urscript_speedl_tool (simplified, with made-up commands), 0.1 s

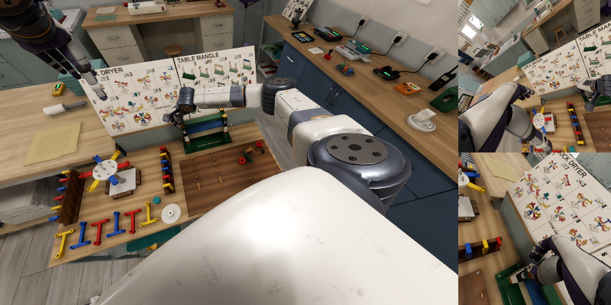R -248 568 525, -1 100 0, -81 -1 59, 7, tips 23 46 118, 23 69 125, 6 69 125, -10 40 63, -22 40 56. L -316 215 334, 0 100 0, 63 0 -78, 96, tips 15 12 123, 21 -106 124, 4 -106 125, -13 -107 122, -28 -104 102. Base. Head -39 57. Camera 782, 0 84 54, 100 0 0

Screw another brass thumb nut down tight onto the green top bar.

right: speedl(in_tool([0.000, 0.000, 0.000, 0.00, 0.00, 0.00]), a=5)
right: rq_move(129)
right: set_thumb([-0.020, -0.047, -0.002])
right: set_index([0.000, 0.000, 0.000])
right: set_middle([0.000, 0.000, 0.000])
right: set_ring([0.000, 0.000, 0.000])
right: set_little([0.000, 0.000, 0.000])
left: speedl(in_tool([0.000, 0.000, 0.000, 0.00, 0.00, 0.00]), a=5)
left: rq_move(0)
left: set_thumb([0.000, 0.000, 0.000])
left: set_index([0.000, 0.000, 0.000])
left: set_middle([0.000, 0.000, 0.000])
left: set_ring([0.000, 0.000, 0.000])
left: set_little([0.000, 0.000, 0.000])
set_base([-0.001, -0.002, -0.01])
set_head([0.00, 0.00])
